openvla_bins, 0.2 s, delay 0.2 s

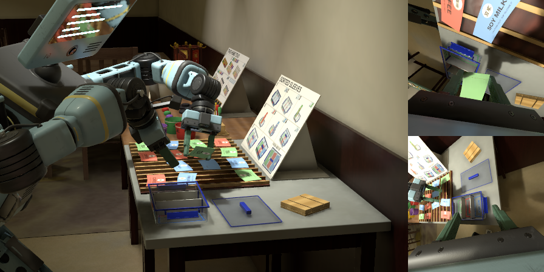R -83 36 1519, 41 61 67, 29 61 -73, 72. L -19 52 1855, -12 95 -30, 96 19 23, 56. Base. Camera 625, 0 -97 -25

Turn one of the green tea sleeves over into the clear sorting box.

130 121 126 153 111 102 167 113 126 85 88 124 137 127 128 128 128
